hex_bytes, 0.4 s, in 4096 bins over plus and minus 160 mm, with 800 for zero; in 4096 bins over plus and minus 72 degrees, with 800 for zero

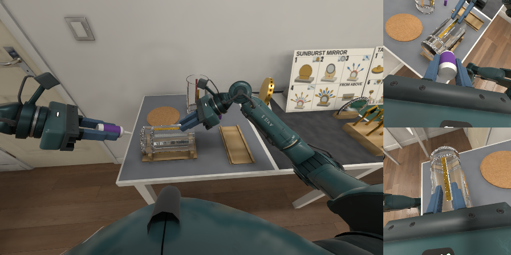R -28 330 340, -81 58 -7, -7 1 100, 20. L -214 262 245, 65 65 40, 54 -1 -84, 31. Base. Head -8 45. Camera 464, 0 71 71, 100 0 0

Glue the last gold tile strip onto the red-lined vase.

81881F6D27CC8688FCB5F8967717487C78B76FDCF6800800800800800
